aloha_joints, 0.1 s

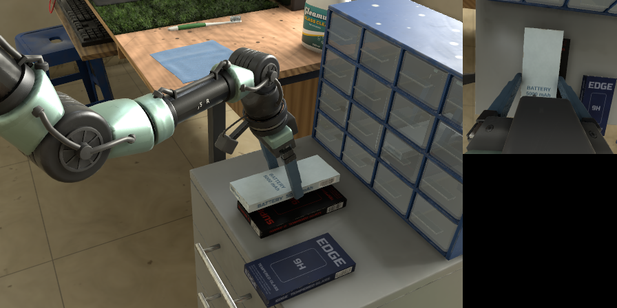R joints -12 21 -8 69 -3 -73 20, 551 132 57, 31 1 -95, 1 -100 0, 71. Torso joints 564. Camera 169 -424 601, 36 72 -59, 90 -44 0
[-0.208, 0.371, -0.139, 1.211, -0.049, -1.282, 0.341, 0.89, 0.564]

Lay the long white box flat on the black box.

[-0.176, 0.376, -0.127, 1.170, -0.044, -1.241, 0.298, 0.77, 0.564]
